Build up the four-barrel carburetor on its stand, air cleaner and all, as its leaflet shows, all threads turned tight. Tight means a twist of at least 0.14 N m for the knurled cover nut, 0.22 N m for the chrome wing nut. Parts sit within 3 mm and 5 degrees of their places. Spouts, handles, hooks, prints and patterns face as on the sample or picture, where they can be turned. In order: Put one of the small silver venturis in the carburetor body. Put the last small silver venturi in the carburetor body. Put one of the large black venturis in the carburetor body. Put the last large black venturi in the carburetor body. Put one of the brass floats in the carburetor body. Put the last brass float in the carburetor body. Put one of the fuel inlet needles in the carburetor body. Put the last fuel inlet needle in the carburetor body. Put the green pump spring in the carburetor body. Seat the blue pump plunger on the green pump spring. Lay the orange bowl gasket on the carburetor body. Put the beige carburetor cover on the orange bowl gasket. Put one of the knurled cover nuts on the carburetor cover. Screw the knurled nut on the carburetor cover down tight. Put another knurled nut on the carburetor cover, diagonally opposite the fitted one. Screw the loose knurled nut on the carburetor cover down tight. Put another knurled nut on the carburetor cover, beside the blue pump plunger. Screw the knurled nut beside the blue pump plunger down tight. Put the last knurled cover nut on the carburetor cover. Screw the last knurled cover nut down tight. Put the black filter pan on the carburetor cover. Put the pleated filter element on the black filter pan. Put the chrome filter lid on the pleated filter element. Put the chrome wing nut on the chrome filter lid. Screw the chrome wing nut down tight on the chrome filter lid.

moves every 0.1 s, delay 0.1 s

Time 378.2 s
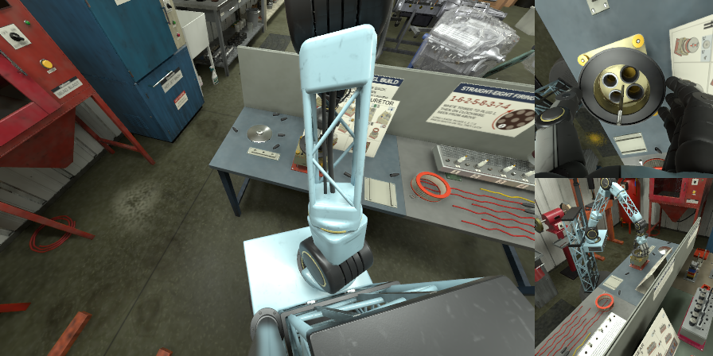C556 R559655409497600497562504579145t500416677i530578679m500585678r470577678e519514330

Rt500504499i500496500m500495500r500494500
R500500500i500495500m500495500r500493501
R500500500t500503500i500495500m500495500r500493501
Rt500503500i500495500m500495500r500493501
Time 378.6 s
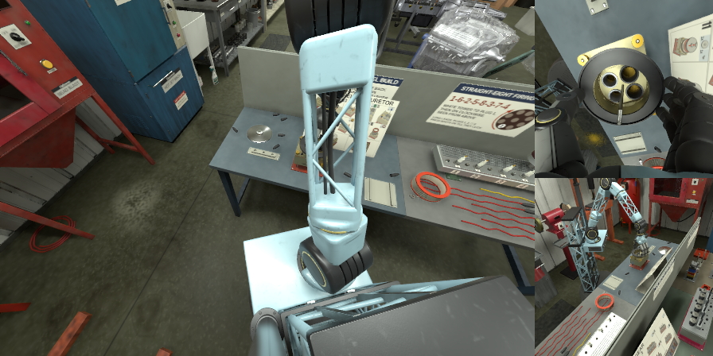C556 R559654409498600498562502579135t500421676i530573678m500579678r470572678e519513329

Rt500504500i500495500m500495500r500494500
Rt500504500i500495500m500495500r500494500
Rt500497500i500508500m500502500r500510500
Rt500492500i500512500m500506500r500513501
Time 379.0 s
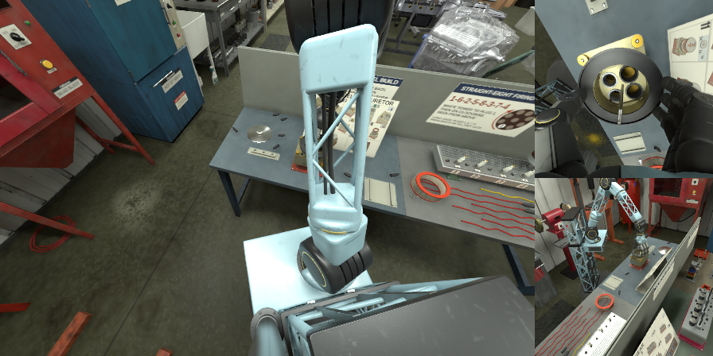C556 R559654409499600499562502579126t500425676i530568678m500574678r470567678e519513329

Rt500490500i500516500m500510500r500516500
Rt500492501i500513500m500511500r500513500
Rt500489500i500507501m500507501
Rt500488498i500511498m500511498r500512498
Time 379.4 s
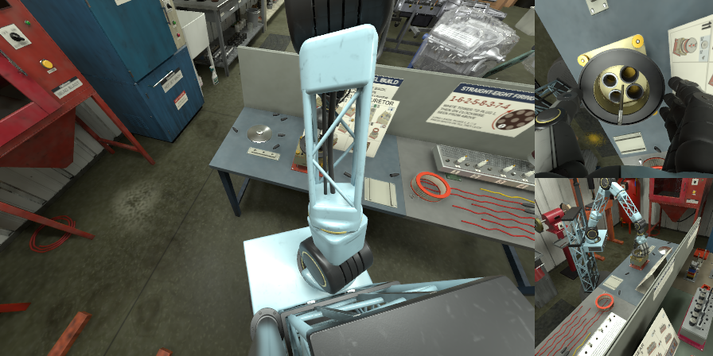C556 R559655409498600498561503579148t500415676i530586678m500586678r470585678e519513329

Rt500489497i500510497m500510497r500511497
Rt500492497
Ri500504498r500504498
hold
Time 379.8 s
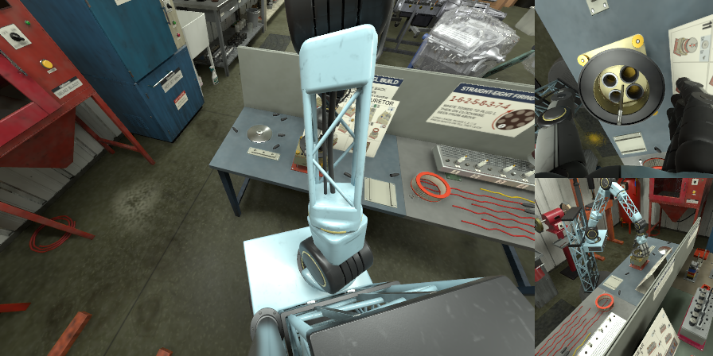C556 R559654409498600498561503579152t500403674i530595676m500595676r470595676e519513330

Rt500500499
hold
hold
hold
hold
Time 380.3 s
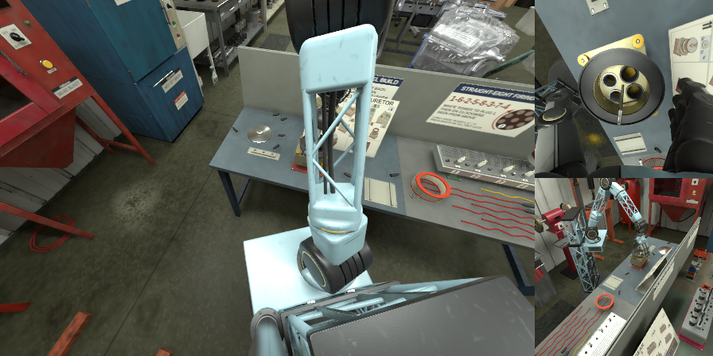C556 R559654409498600498561503579152t500402672i530597675m500596675r470597675e519513330

hold
R500496499501500499500
R502490498
R512484495
R525482492500499500500i500497501m500497501r500498501
R540487489500498500500t500503502i500496502m500497502r500496502
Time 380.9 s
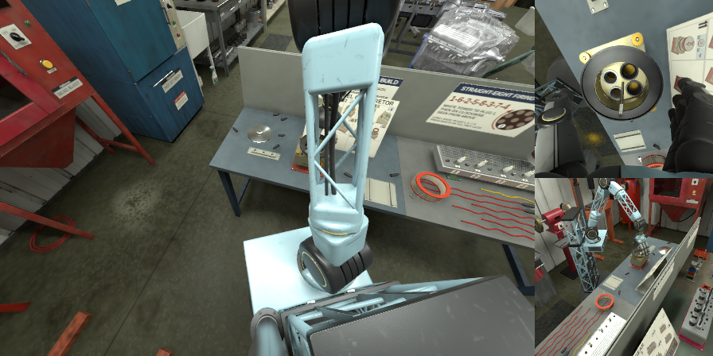C556 R561651408499600499561502579152t500402672i530597675m500596675r470597675e520512327

R549494486
R554501485500498500500
R554505484500498500500i500498501m500497501r500498501
R554508484500498499500t500499500i500500501m500499500r500500501
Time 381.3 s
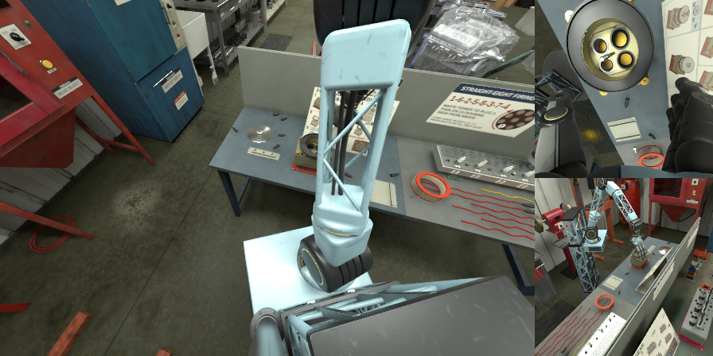C556 R582648402498600499559502581152t500404674i530593677m500594677r470593676e530510327

R554509484501498499500t500501500i500499500m500499500r500501500e518505514
R554509484i500501500m500501500r500501500
R554508484500498499500m500501500r500499500
R554508485500498499500
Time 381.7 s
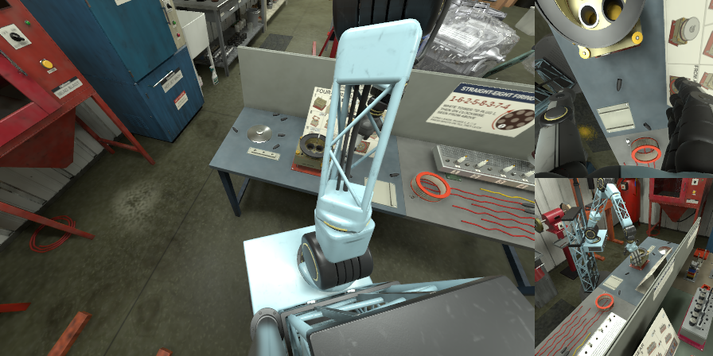C556 R601651396499600500557501582152t500405674i530592677m500592677r470594677e537512331

R553508485500498499500
R553509484500498499500
R554508484
R554509484501498499500
